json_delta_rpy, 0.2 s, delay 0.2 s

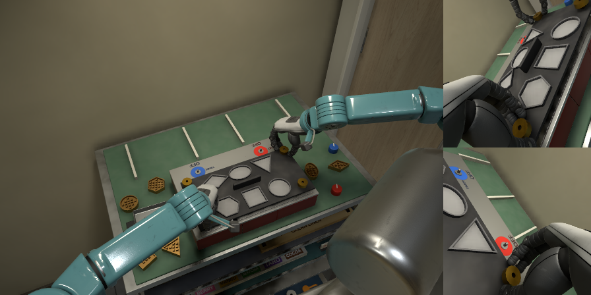R 591 -89 935, 0 0 -100, 93 36 0, 27, tips 14 26 124, 24 68 125, 7 68 125. L 464 188 934, 0 2 -100, -89 46 1, 29, tips 16 -25 125, 24 -68 125, 6 -69 125. Base. Camera 14 309 1683, 64 -23 -73, -37 -93 -3

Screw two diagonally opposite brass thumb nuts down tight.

{"right": {"rotation": {"roll": 0.1, "pitch": -0.2, "yaw": 18.5}, "grip": 0.29}, "left": {"position": {"x": -0.1, "y": -0.7, "z": -0.1}, "rotation": {"roll": -0.1, "pitch": -0.1, "yaw": 18.6}}}
